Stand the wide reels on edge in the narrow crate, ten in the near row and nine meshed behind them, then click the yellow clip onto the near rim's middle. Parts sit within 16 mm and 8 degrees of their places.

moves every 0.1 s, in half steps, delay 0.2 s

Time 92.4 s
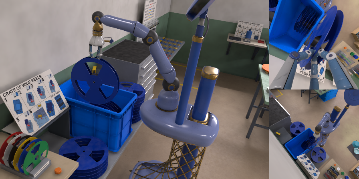C528 R455643612499600496474496404000t500492645i504504645m495504646e534601606

R548500625494508502500e519494531
R546500617496506502500
R543504608496506502500
R536508591496504502500
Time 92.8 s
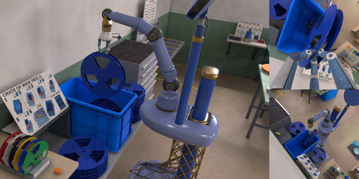C528 R464643635497600491468490406000t500493645i504504645m495504646e540598614

R530514578498504501500
R523520562498504501500
R520524548
R514522533
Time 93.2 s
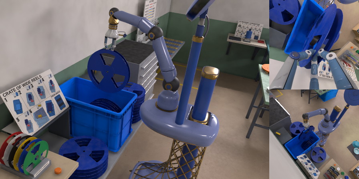C528 R473645658495599488465487407000t500493645i504504645m495504646e541599621

R508516520500502500500
R505508511
hold
hold
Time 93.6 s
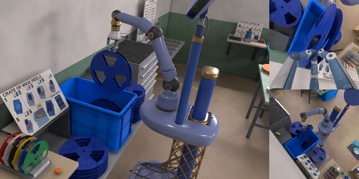C528 R476650666495599487464486408000t500493645i504504645m495504646e542600624

hold
hold
R500512496
R499530492500498500500
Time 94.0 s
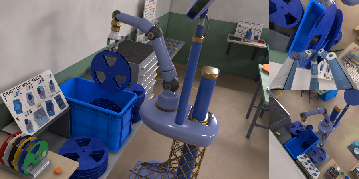C528 R476650667495599487463486408000t500493645i504504645m495504646e542600624

R497548488502498499500
R494564485
R494582481504498498500
R494596481504498498500
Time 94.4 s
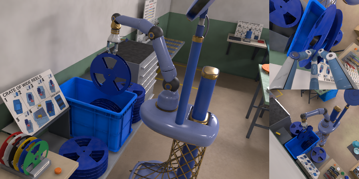C528 R475656665495599487464487408000t500493645i504504645m495504646e542599623

R495602483504498498500
R497604488
R501606491
R501606493
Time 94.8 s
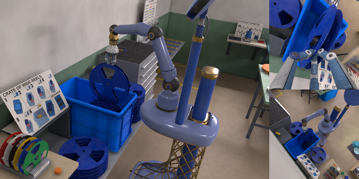C528 R474676662497599489465489407000t500493645i504504645m495504646e541599622

R501606493
R501604493e466522507
R502604495
R502606495
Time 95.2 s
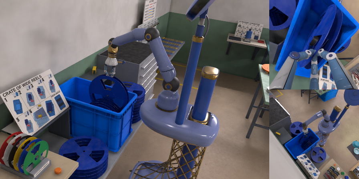C528 R474699660497599490466489407000t500493645i504504645m495504646e536602624

R503606497503502501500
R502602495
R501582487499500503500
R499560481494500502500
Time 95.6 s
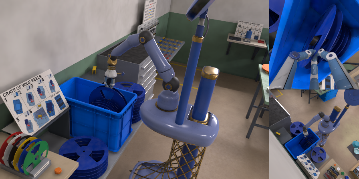C528 R474722659497599490465490407000t500493645i504504645m495504646e527609627

R496542480487500505500
R494534481478500509500
R496524491469500513500
R501516502463500515500
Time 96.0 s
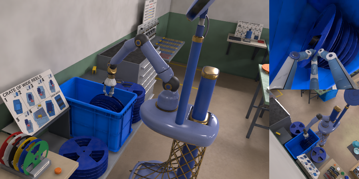C528 R474737655496599486465485407000t500493645i504504646m495504646e522616632

R501508508462502518500t500533473
R500502506464502517500
R502498504475500513500m538476454
hold
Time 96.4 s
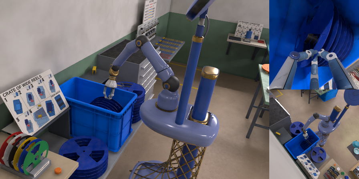C528 R473741654486592464468461414000t500493644i504505646m495505646e526622647

R501498497506500498500t500530478i465477460m536477460
R500500494520500492500t500526482i468478466m533479466e476478453
R497500493531500487500t500523485i471480472m529481472
R497500493533500486500t500522486i472481474m528482474
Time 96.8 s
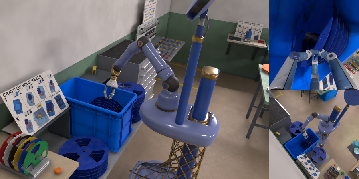C528 R473741654483588456469453417000t500494644i504505646m495505646e528624651

R498500494531500487500
R498502496528500489500t500524485i471481473m529482473
R499504498518500492500t500525483i471481471m530481471
R500504500t500526482i470481470
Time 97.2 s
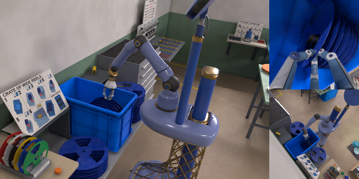C528 R473742654491597477466475409000t500493645i504505646m495504646e522619638

Ri469480469m531481469
R500502500502500499500t500527481i469480468m532480468
Rt500527480i468480467m532480467
Rt500528480i467479466m533480466
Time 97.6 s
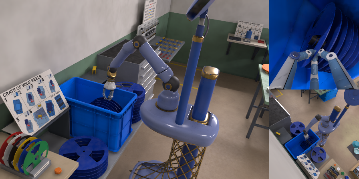C528 R473743654494599485465484408000t500493645i504504646m495504646e520619633

Rt500529479i467479465m533479465
R500504500t500515491i481488485m519488485
R500506500t500499500i499500500m501500500
Ri501500500m499500500
R499504498t500498500i501500500m499500500
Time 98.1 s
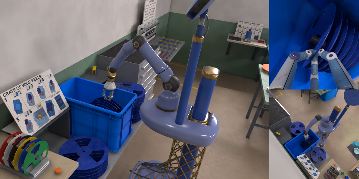C528 R473743654494599486465485408000t500493645i505505646m495505646e520619633

R499496498t500498500i501500499m499500499
R500484500t500498500i501500499m499500499
R501452497504498498500t500491500i508504500m492504500
R501408493509496496500t500485500i512506500m488506500
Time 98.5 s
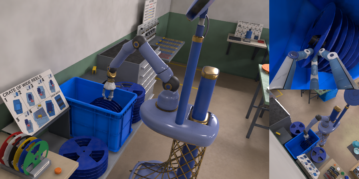C528 R473742653494599486465484408004t500489646i507506647m492506647e520619633

R504378479515490494500t500488500
R509372464521484493500t500495500i507503500
R511390437525476492500
R509418406529468492500i502500500
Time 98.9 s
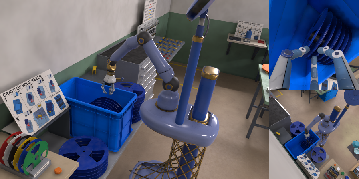C528 R474723651497600493469493405028t500476646i517511646m482511646e526609625

R505448381532464493500
R501472367533464495500
R499486362531466496500
R499490362532466498500
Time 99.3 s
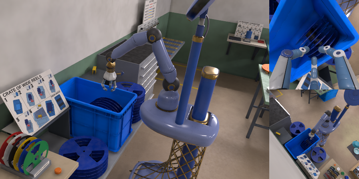C528 R475708631500599514491514401030t500476646i520511646m480512646e538598607

R501492361531466502500
R502492363530466505500
R502494365530466505500
R502498365531466507500e502520421
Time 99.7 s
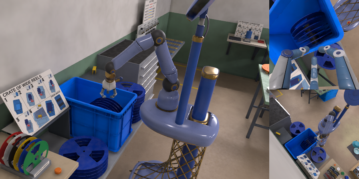C528 R475706607495594534512534407030t500476646i520511646m480512646e542597593

R510518372531466511500
R522550387531464513500
R535580406530464516500
R541600422528464516500
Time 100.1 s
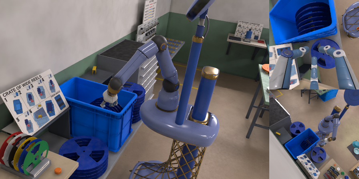C528 R476707576476582552533557425030t500476646i520511646m480512646e543601577

R546610433527464519500
R548612437525466520500
R548614437524466522500
R546614438523466523500
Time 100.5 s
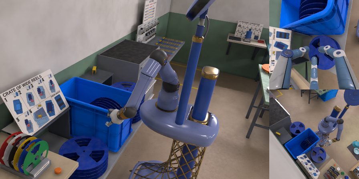C528 R483727560452565559541576449030t500476646i520511646m480512646e543613554

R545614442521466524500
R542614446519466525500
R537620454516468524500e570662430
R528628469513472521500e563670452
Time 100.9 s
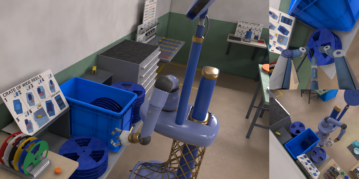C528 R491747548432548555537588470030t500476646i520511646m480512646e551640529

R520634485510478520500
R511634495507482517500e526668500
R498622505506484515500e511650517
R478598514505486511500e494622526
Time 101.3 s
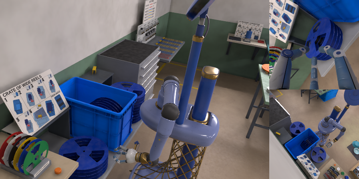C528 R497776540414528543525596488030t500476646i520511646m480512646e564675519

R462564518503490507500e478582526
R456536520
R468514516500498500500
R484504509
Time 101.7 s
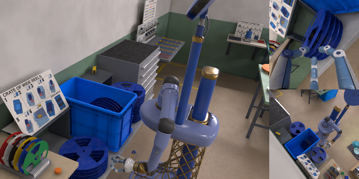C528 R492794542409519537517598493030t500476646i520511646m480512646e563701524

hold
hold
hold
R485498506t500504500i496498500m504497500
R470500510
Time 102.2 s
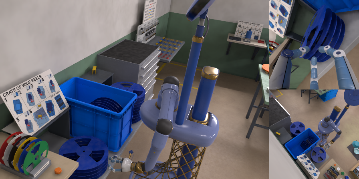C528 R489795543409519536518598493030t500476646i520511646m480512646e561704525

R463500515
R463500515t500504500i496498500m504498500
R469500513i496498500m504498500
R474500511t500504500i496498500m504498500
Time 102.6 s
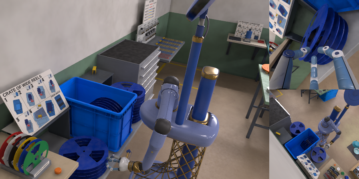C528 R484795545409519536518598493023t500480646i517510646m484509646e558704526

R482498508t500504501i496498500m504497500
R489500505i496498500m504497500
R494500502t500504500i496498500m504497500
Rt500505500i496497500m505498500
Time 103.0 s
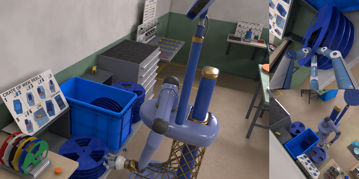C528 R478795547409519536518598493013t500484646i513507646m488507647e555704527

Rt500505500i496497500m505498500
Rt500500499i496497500m505498500
R500498500i495497500m504497500
R500482500499500498500t500510495i490494494m510494493
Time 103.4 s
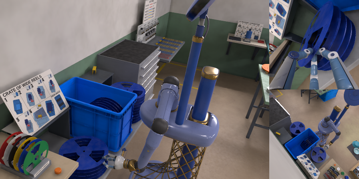C528 R478795548409519536518598493005t500488647i509505647m492505647e555705527

R501460497498500496500t500524487i474485478m526484477
R500434494498502494500t500534476i463479458m538478457
R498414490497504493500t500535472i461477453m539477452
R494390485495510489500
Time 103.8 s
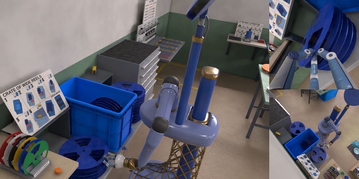C528 R478792547409521536519598493000t500491646i506504647m495504647e555700525

R490372480492514486500
R482362477491520482500
R477362475490524480500
R472362475489526479500
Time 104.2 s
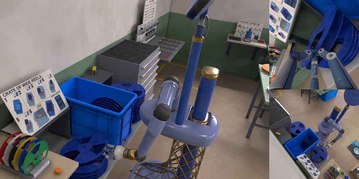C528 R477770545413530540527595487000t500493645i505504646m496504646e553673521

R469360478488526481500
R466360481486526482500
R467362483486528482500
R466360486484528483500m538476453
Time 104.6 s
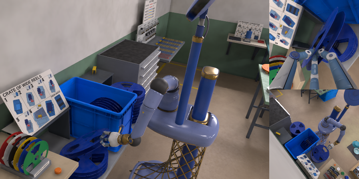C528 R472743540427547550539588473000t500492645i505504646m496504646e545640532

R463360489484528483500
R463360494482526483500
R462362498482528483500
R460362508480530484500
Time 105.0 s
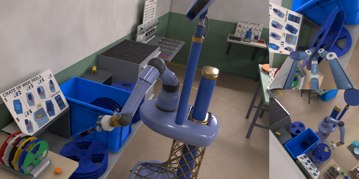C528 R466715538445562556543578455000t500492645i505504646m496504646e540621548

R457368516476530484500
R454380530474532485500
R454392541472534485500
R456404551472534485500
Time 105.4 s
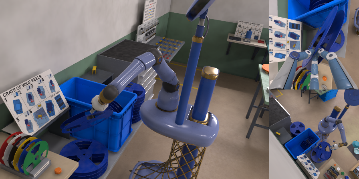C528 R459687539465577554541564435000t500492645i505504646m496504646e536614560

R459410558471534488500
R462416565470534491500
R467422572469536493500
R477428585470536495500
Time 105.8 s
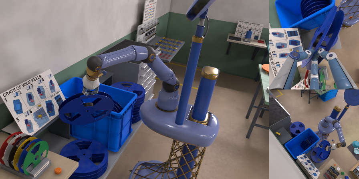C528 R451667548486590542528544415000t500493645i505504646m496504646e527615568

R487436599470536495500
R498444616471534497500
R507452627474534500500
R518460631477534501500
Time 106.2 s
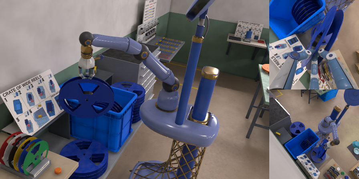C528 R446653565498597522506522403000t500493645i505504646m496504646e520615580

R525466633477530503500
R531474632482524503500
R538482634486520504500
R543490629490514502500
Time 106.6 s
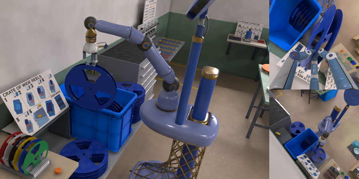C528 R449645591501600504483504402000t500493645i505504646m496504646e526606598

R546494628492510501500e541476537
R548496627494506500500
R548498627496506502500
R549500629496506502500
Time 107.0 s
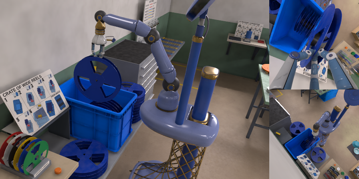C528 R458643619498600494472494404000t500493645i505504646m496504646e536600608

R548500627496506502500
R546500617496506502500
R542502606496506502500
R536508591496504502500
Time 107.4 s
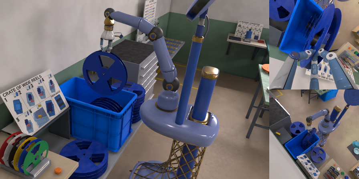C528 R468643645497599490468490406000t500493645i505504646m496504646e541598617

R530514578498504501500
R525520561498504501500
R520524548
R515522535t500533473
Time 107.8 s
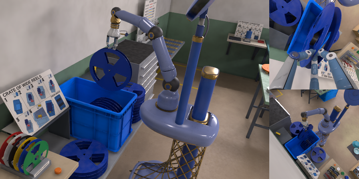C528 R475645665495599488465487407000t500493645i505504646m496504646e542600624

R510516524500502500500
R505508511
R502502504500500500500
hold
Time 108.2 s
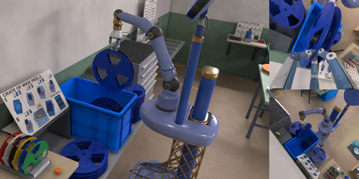C528 R479650673495599487463486408000t500493645i505504646m496504646e542601628

hold
R500512496
R499528492
R497546488500502500500
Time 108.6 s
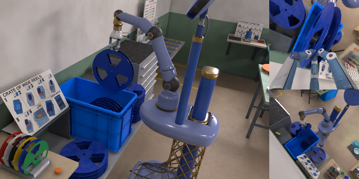C528 R479650673495599487464486408000t500493645i505504646m496504646e542601628

R496562484
R494582481502502499500
R493596479
R494604481502502499500
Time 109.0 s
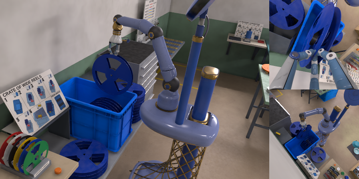C528 R478660671495599487463486408000t500493645i505504646m496504646e543600626

R498604486
R499604487
R500604489e476514504
R500606489
